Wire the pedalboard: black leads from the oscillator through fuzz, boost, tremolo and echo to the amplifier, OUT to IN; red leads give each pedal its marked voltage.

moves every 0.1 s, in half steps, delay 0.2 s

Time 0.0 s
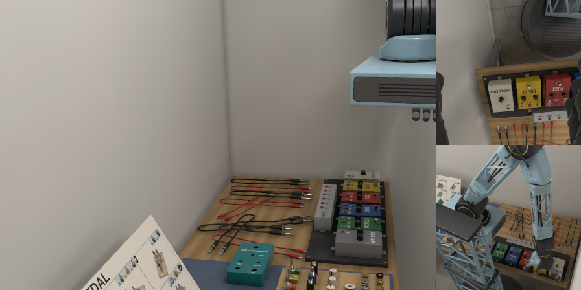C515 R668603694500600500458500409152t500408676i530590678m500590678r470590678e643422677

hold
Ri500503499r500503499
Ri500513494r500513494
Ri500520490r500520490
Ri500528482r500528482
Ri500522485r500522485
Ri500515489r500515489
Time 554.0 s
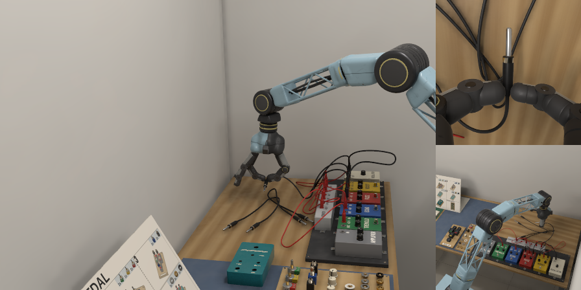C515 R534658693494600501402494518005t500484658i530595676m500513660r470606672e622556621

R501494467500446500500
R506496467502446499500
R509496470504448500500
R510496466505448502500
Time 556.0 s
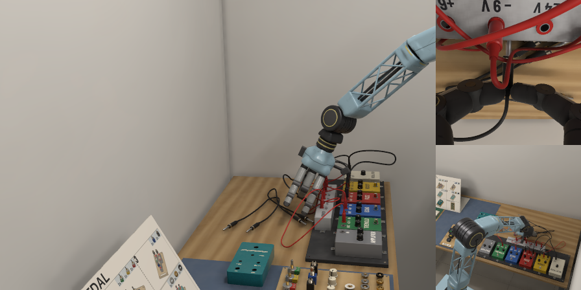C515 R560663665459591507474495404005t500484658i530595676m500512660r470606672e662530608

R516494496498500494500
R516496496495498483500
R512496497493498473500
R504498498491498467500
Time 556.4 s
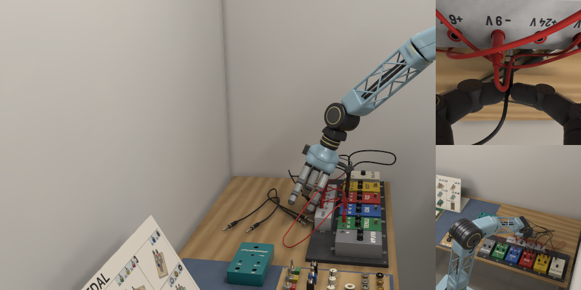C515 R563661664461592505474495404005t500484658i530595676m500512660r470606672e664528606

R500500500489498463500
R498498501490498461500
R497498499490498461500
R497498499490498461500
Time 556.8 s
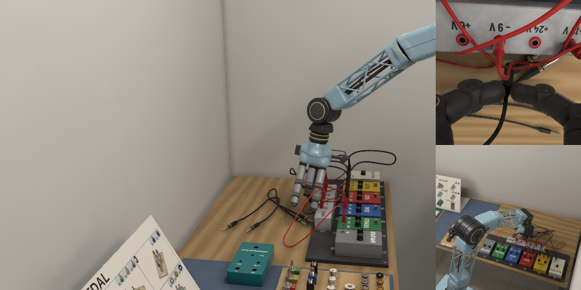C515 R565661664485599498474494404005t500484658i530595676m500512660r470606672e656531607

R500500500490498461500
R500502500490500461500
R497502499492500471500
hold
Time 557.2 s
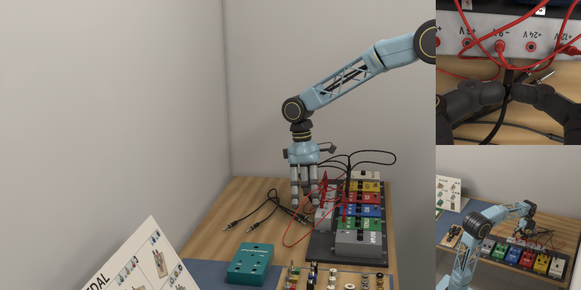C515 R566660664514599491474495404005t500484658i530595676m500512660r470606672e643538612

R502498499498500496500
hold
hold
R499502498
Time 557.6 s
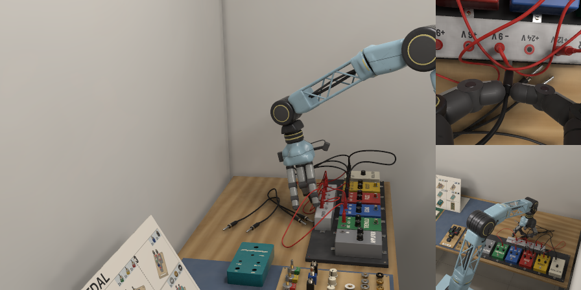C515 R566660664523597488474495404005t500484658i530595676m500512660r470606672e637543615

Rt500510494i500502499m500485491r500503498
R500502500t500514492m500481488
Ri500501499m500480488r500502498
R500502500i500499500m500480487
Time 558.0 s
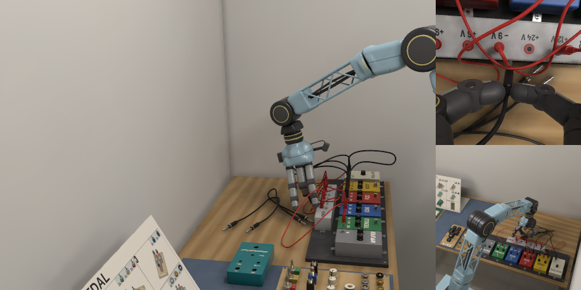C515 R566661664523597488474495404005t500484658i530596676m500512660r470607671e636543615

Rt500514491m500479487r500501499
hold
hold
R490488506501504502500
R478474514502510506500
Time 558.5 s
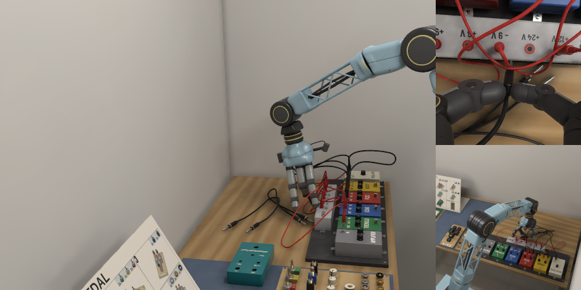C515 R566661664523597488474495404004t500485659i530595676m500512660r470603673e636543615

R474444515505518511500
R476418510508524514500
R487398501509526516500
R495396493508526514500
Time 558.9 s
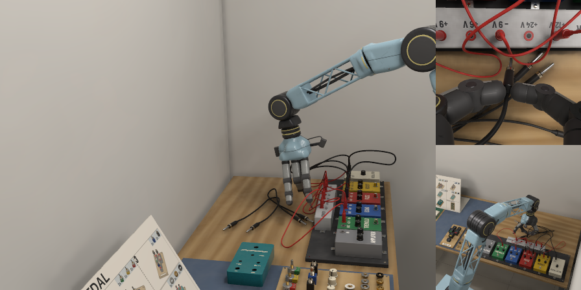C515 R562655666519598488466495406004t500485659i530595676m500512660r470603673e637543614

R502396490508528514500
R506402484510528513500
R524424464512528512500
R542450444512528512500
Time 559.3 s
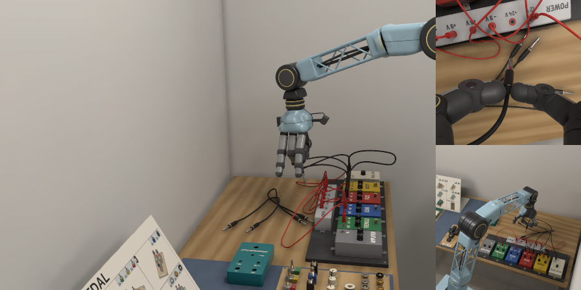C515 R560633665506600493448497414004t500485659i530595676m500512660r470603673e647535606

R554472428512528512500
R561488423511526511500
R565498417513526510500
R565500417513526510500
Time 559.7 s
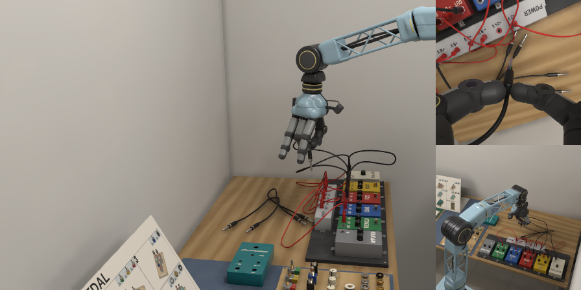C515 R567621654495600502431498427004t500485659i530595676m500512660r470603673e664525592

R565504417512524508500
R562512420511524506500
R544542439508518503500
R525576466505510502500
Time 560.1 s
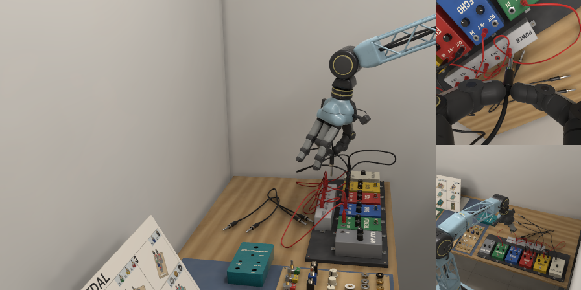C515 R582621637489598513418499442004t500485659i530595676m500512660r470603673e687520576

R508592488502504499500
R505586496
R502568499
R500550500
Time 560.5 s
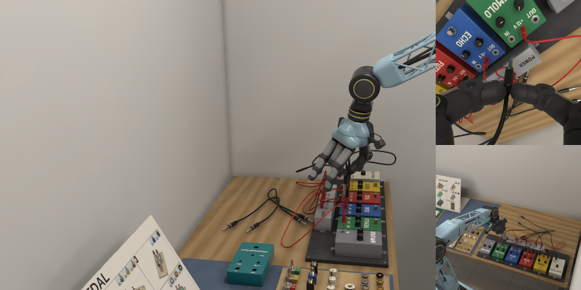C515 R588635628489597520413500450004t500485659i530595676m500512660r470603673e692520572

R500526500
R500510500
hold
hold
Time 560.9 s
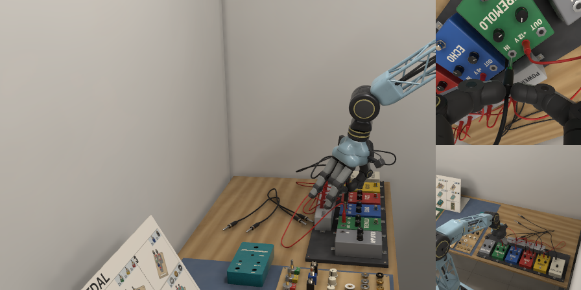C515 R589647628489597520413500450004t500485659i530595676m500512660r470603673e687520575

hold
hold
R499502498501500497500
R496504495501500493500
R493508494502500490500
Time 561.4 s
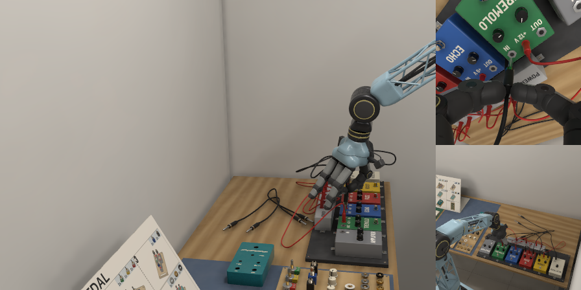C515 R588647628489597519413500450004t500485659i530595676m500512660r470603673e687520575

R494508496503502492500
R497510497
R497510499
R497510503
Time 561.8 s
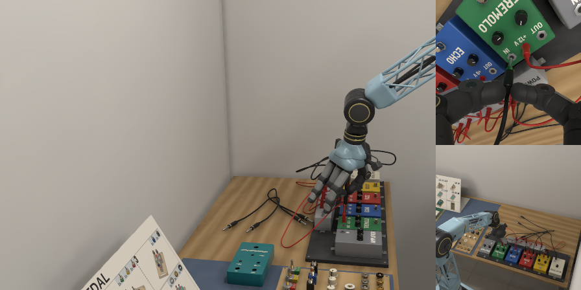C515 R588648627494598521413506451004t500485659i530595676m500512660r470603673e683520576

R497510503
R499510503
R500510500
R501510497
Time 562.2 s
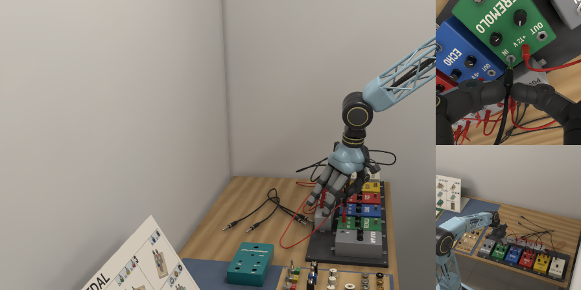C515 R587651627495598521413506451004t500485659i530595676m500512660r470603673e681521577

hold
R500502500
hold
hold
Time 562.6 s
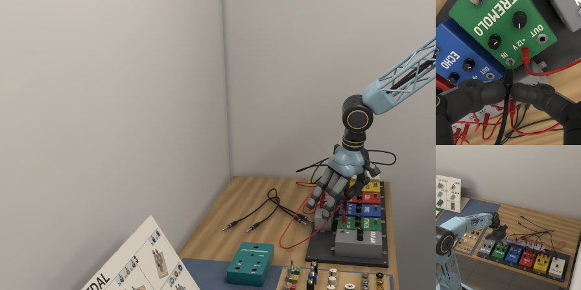C515 R587652627495598521413506451004t500485659i530595676m500512660r470603673e680521578

hold
R500506500496500500500t500520487i500501500m500471479
R501514502487500499500t500523484m500467474
R500522504478500498500m500466473
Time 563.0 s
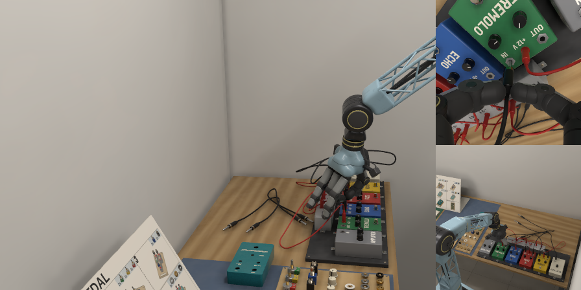C515 R587652627495598521413506451004t500485659i530595676m500512660r470603673e680521578

R500524504475500497500t500523483i500499500
R499522503480500500500m500465473
R500526500
R500524500
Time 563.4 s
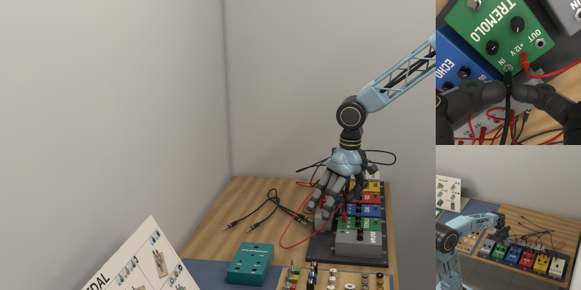C515 R587655627496600507413500450004t500485659i530595676m500513661r470603673e676521581

R499522498
R499526498
R499530498
R499530498
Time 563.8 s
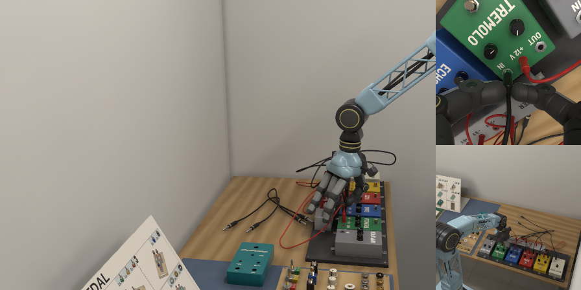C515 R587658627495600505413498450005t500485658i530595676m500513660r470603673e674522583

hold
hold
R500528500
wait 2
R499514498497500497500t500521487i500503499m500468478r500503498
R499504498t500511493i500513494m500481488r500513491
R499502498t500499499i500522488m500499498r500520485
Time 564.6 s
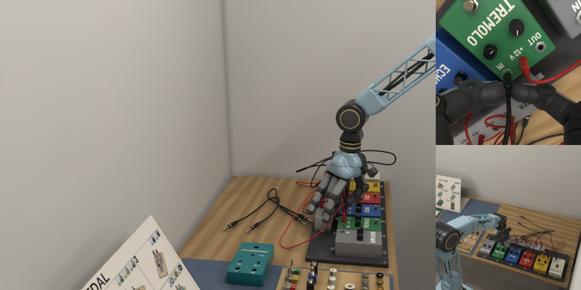C515 R587658627495600505413498450005t500485658i530595676m500513660r470603673e674522583

R499500498500500500500t500495500i500517489m500506500r500518487
R500486500t500494500i500514490m500507500
R500470500m500507501r500505496
R500458500t500498500i500508494m500503500r500505495
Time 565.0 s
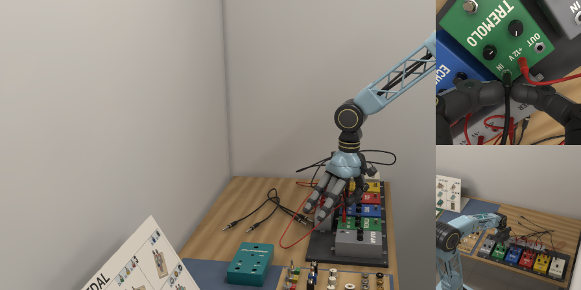C515 R587658627496600504413498450009t500482658i530615666m500514659r470618663e674522583

R498450501
R500436500i500505495
R499422503r500503497
R496408506r500503497
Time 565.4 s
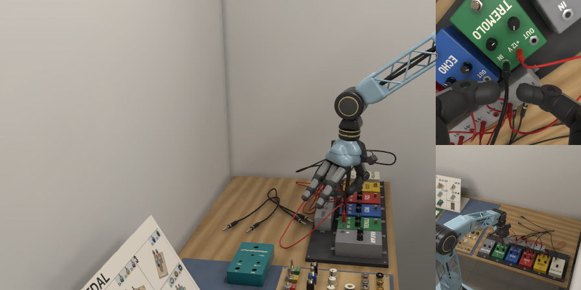C515 R587648627496600504413498450016t500479658i530621660m500519660r470621661e678521580

R486406512r500503497
R457434531497500497500r500503497
R427468550495500498500r500503497
R411496561494500496500r500506495
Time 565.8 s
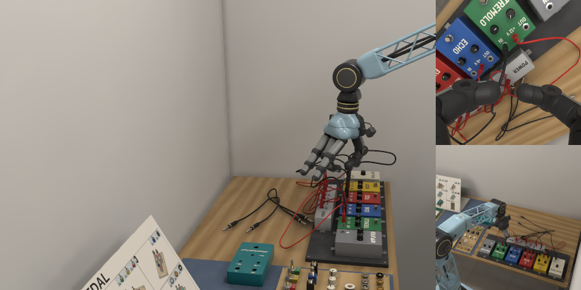C515 R584628629495600504413498450016t500479658i530624657m500519660r470619662e684520577

R413502562495500498500t500502500m500499500
R412514565496500500500t500504500m500496500
R417522565496500500500t500501499i500499502m500498499r500502498
R425538566t500501500i500500501m500500501r500501499
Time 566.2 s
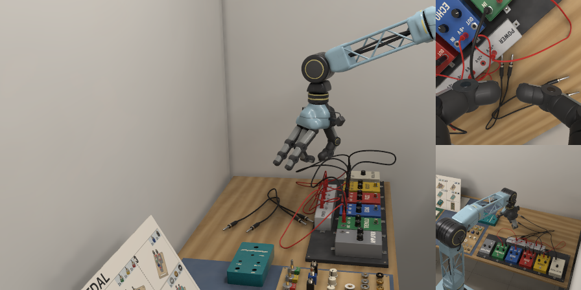C515 R566626642498600499413498450015t500480658i530625657m500519660r470623659e667524588

R434552566499500503500t500502500m500498500r500501499
R445556562t500501500i500499501m500498500r500499500
R455554553i500500499m500499500r500501499
R465542541502500504500i500501499m500499500r500501499
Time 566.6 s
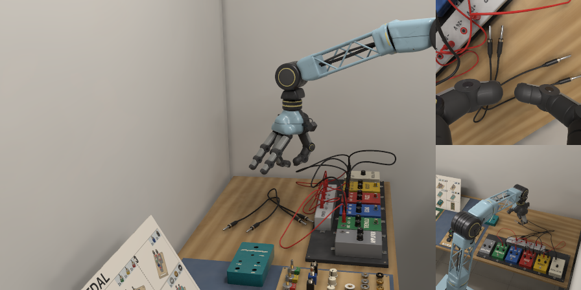C515 R550635656498600496413497450011t500482658i530624658m500516660r470624658e649532601

R475530528t500502499i500500499m500497498r500498502
R488516514t500499500i500503497m500499500r500501500
R497506503t500501500i500502498m500497499r500498502
Rt500503499i500499501m500496499r500493506
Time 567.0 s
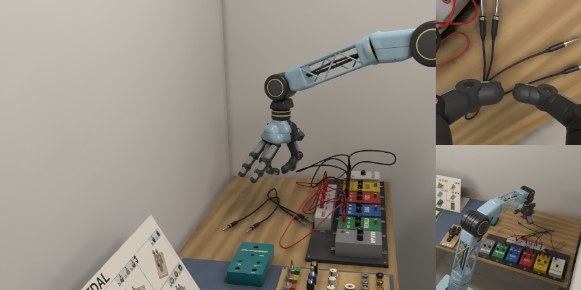C515 R543643664497600496413496451008t500483657i530620661m500514659r470623658e639539608

Rt500501501i500505495m500501501r500500499
R502504499m500502502
R505520496i500505496r500505496
R510542494i500503497m500501501r500503497
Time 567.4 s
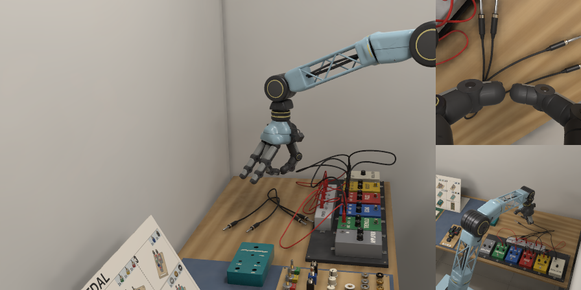C515 R543643664497600497413496450005t500484657i530619662m500512659r470618663e639539608

R517566489501500502500i500505496r500503497
R525582487r500505496
R530578490
R534568493i500501499
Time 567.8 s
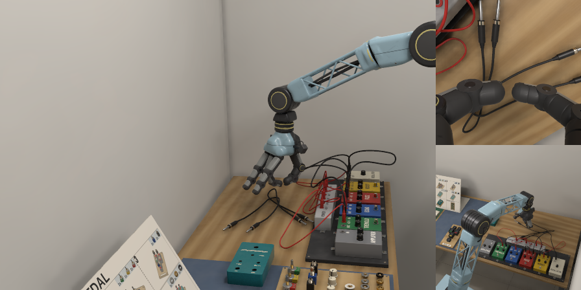C515 R546654662496600497413495450007t500484658i530623658m500514660r470618663e639539609

R531550496501500502500r500505496
R523534499
R513516499r500502498
hold
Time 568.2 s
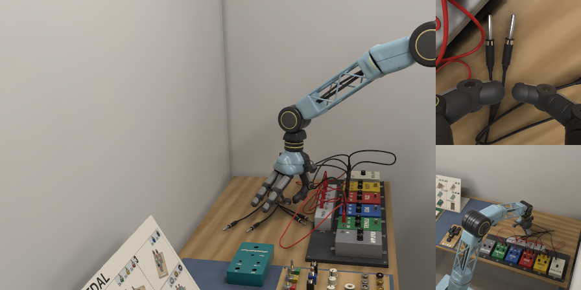C515 R552667661495600497413495451007t500484658i530624657m500514660r470623658e640540610

R500500500
hold
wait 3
R501504497
R500508494499502498500
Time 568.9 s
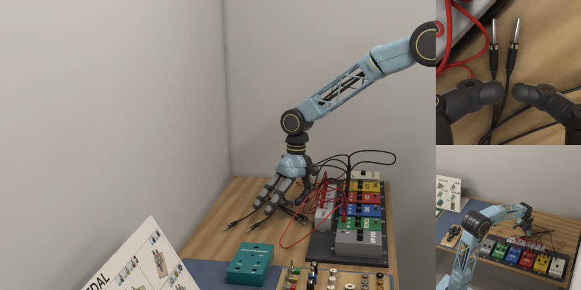C515 R553669661495600497413495450007t500484658i530625657m500514660r470625657e640539610

R500510494501504497500
R501510493
R501508493501502497500
R502508495501502497500
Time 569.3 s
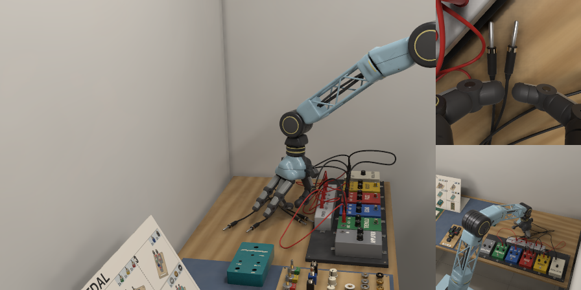C515 R553671659497600498412496452007t500484658i530625657m500514660r470625657e639540610

R500510496
R501510493502502499500
R500510494
R500510496
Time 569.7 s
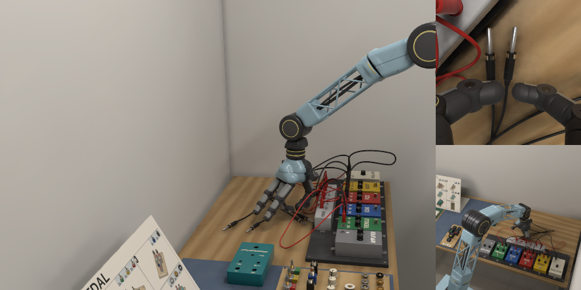C515 R554673658498600498412497453007t500484658i530625657m500514660r470625657e638540609

R500510500
R500510500
R500510500
R501510502
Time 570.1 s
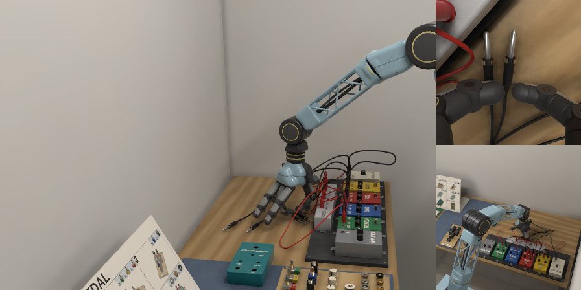C515 R554675657498600499412498453007t500484658i530625657m500514660r470625657e637541609

R500510500
R500506500
R500498500
hold
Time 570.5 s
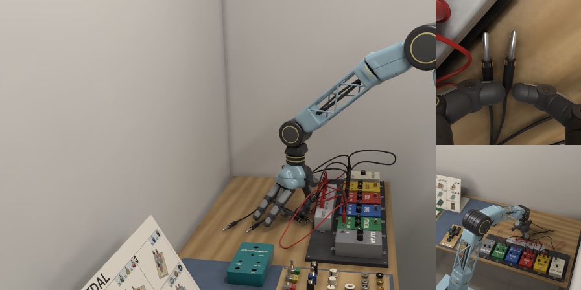C515 R554676658498600499412498453007t500484657i530625657m500514660r470625657e636541609

hold
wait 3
R500502500
R500506500
R497504499499498498500
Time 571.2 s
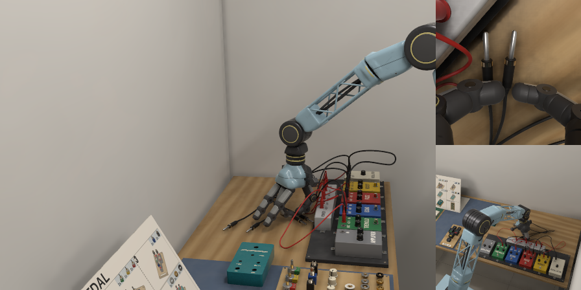C515 R554676658498600499412498453007t500484658i530625657m500514660r470625657e636541609

R495504498499492498500
R490504496500488500500
R490504496501486502500
R487504495499484503500t500499501
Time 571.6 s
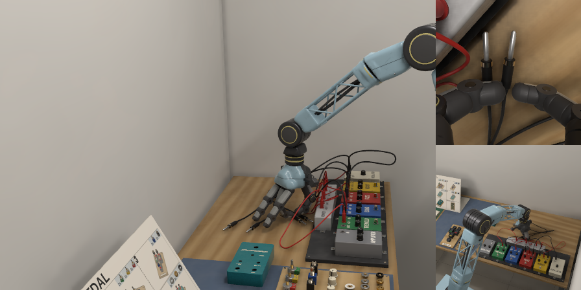C515 R553677657499600499413499451006t500484657i530625657m500514660r470625657e635542610

R487504495498484501500
R486504497500484500500t500498502
R485506495500484500500
R487506495498484501500
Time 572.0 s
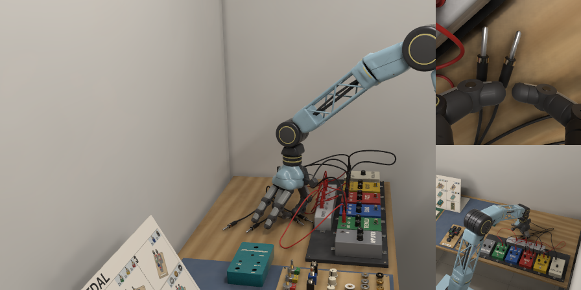C515 R551677656498600498419498442006t500485657i530625657m500514660r470625657e635543611

R490506496498488501500
R497506497t500499503
R500506500
R503506501
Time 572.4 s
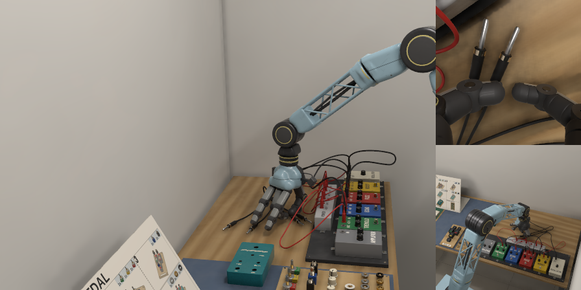C515 R548676656498600498426497433007t500484657i530625657m500514660r470625657e634544612

Rt500498503
hold
hold
Rt500497503
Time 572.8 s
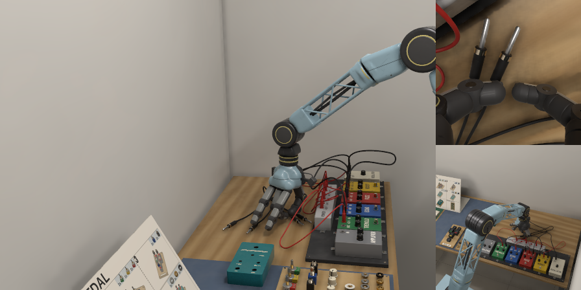C515 R548676656498600498426497433006t500485657i530625657m500514660r470625657e634543612

hold
hold
R497484499m500499500
R493462499499506503500
R481458495499526503500t500500499
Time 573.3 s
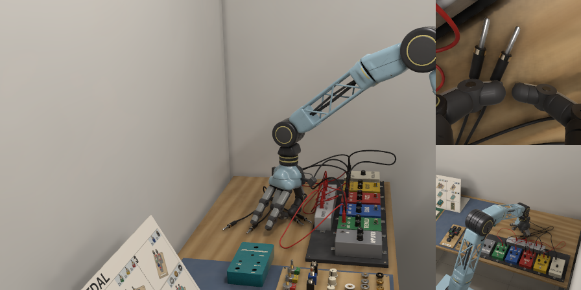C515 R548676656498600498426497433006t500484658i530625657m500514660r470625657e634543612

R472470490499546503500t500502498
R467488488499556503500
R469496487499558503500
R469498487499556503500
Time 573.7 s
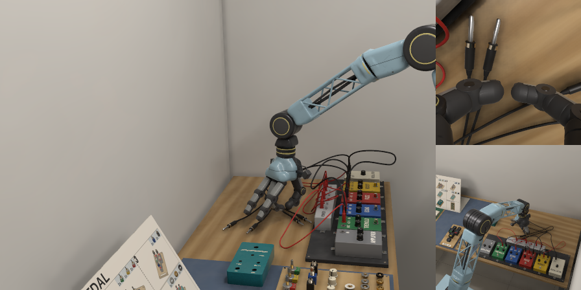C515 R544669655496600498415496448007t500483659i530625657m500513660r470625657e635542609

R469498487499556503500
R470498486500556504500
R469500487500556504500
R469498487499556503500
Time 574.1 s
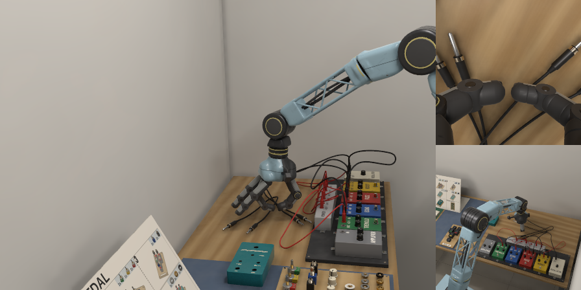C515 R538668652494600499401494489006t500484658i530625657m500513660r470625657e630543604

R469500487499556503500
R470504486502552504500
R470506486502546504500
R476514488501530502500
